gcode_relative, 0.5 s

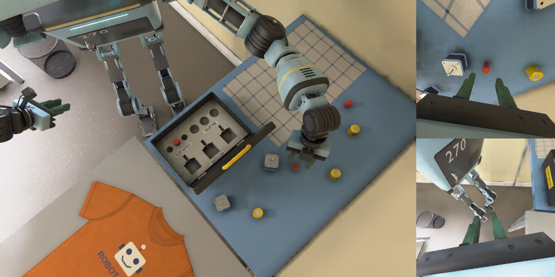R 332 -189 985, -49 49 -72, 70 71 1, 25. L 679 465 869, 25 -18 -95, 55 83 -1, 45. Base. Camera 859 197 1829, -33 2 -94, 26 96 -7

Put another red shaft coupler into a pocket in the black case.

T2 G91 G1 X0.2 Y0.0 Z-0.4 A0.3 B-0.1 C-0.1 S45.2
